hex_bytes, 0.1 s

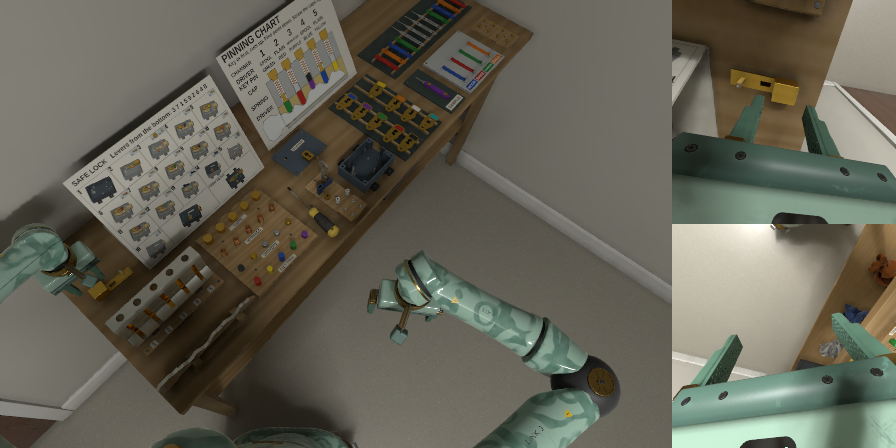R 168 897 247, 0 100 0, -99 0 13, 110. L -541 1009 339, 0 100 0, -68 0 -73, 48. Base. Camera 1950, 4 89 45, 100 -4 0

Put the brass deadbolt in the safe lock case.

82578682E7F87F98240008017FC85F800800800907800800800
